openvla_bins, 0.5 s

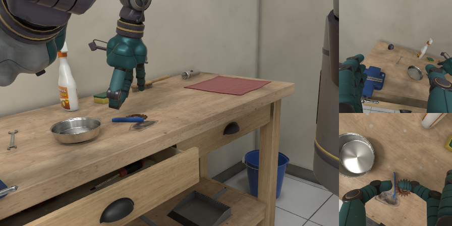R -169 -29 1075, -20 90 39, 14 -37 92, 17, tips 0 -24 208, 37 162 209, 0 21 211, -37 164 206. L -321 -87 594, -60 17 78, 63 -51 59, 202, tips 0 120 232, 37 -117 234, 0 -117 234, -37 -117 234. Camera 350, -5 -95 -30

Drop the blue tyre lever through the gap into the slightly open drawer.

127 139 133 128 128 128 22 128 128 128 128 127 129 128 128 128 128 128 128 128 128 128 128 128 128 255 128 128 128 128 128 128 128 128 128 128 128 128
